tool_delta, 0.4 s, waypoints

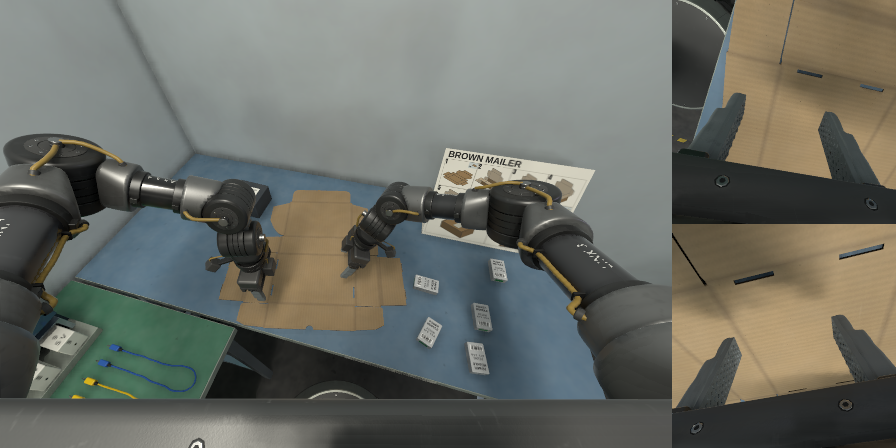R 28 694 394, -37 93 1, -3 0 -100, 80. L -191 629 291, 0 100 0, 3 0 100, 65. Base. Head 0 52. Camera 751, 0 79 62, 100 0 0

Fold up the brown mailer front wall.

R505498542500500500500 L500500500
